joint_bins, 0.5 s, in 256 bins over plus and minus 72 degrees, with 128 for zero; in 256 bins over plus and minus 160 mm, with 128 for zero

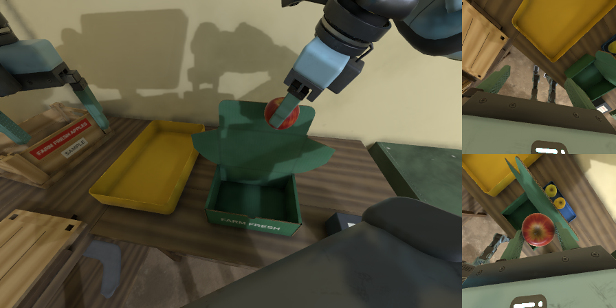R joints 146 56 -77 126 107 -97 39, 405 -215 353, 35 10 -93, 55 -83 11, 62. L joints 132 32 -72 90 -76 115 -117, 501 172 342, 0 0 -100, 0 -100 0, 110. Torso joints 398. Base. Head -20 46. Camera 193 -28 503, 65 -24 -72, -34 -94 0

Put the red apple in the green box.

111 118 112 142 101 146 161 136 128 128 128 128 128 128 128 255 128 128 128 128 128 128
